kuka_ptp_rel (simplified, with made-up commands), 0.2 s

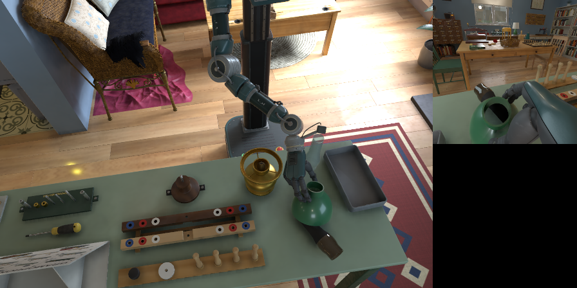R joints 40 7 -57 58 -19 -44 114, 713 23 110, 47 41 -78, 80 -57 18, 76, tips 15 2 125, 24 92 126, 6 92 126, -10 40 66, -21 39 60. Torso joints 821. Base. Camera 1180 -270 1067, -59 0 -81, 11 99 -8

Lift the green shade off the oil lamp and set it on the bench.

PTP_REL {A1 -0.03, A2 -0.65, A3 0.00, A4 -0.48, A5 -1.91, A6 -0.56, A7 0.98}
GRIP(72.7)
SET_thumb({thumb_x -0.1, thumb_y 2.1, thumb_z 0.0})
SET_middle({middle_x 0.0, middle_y -0.9, middle_z 0.0})
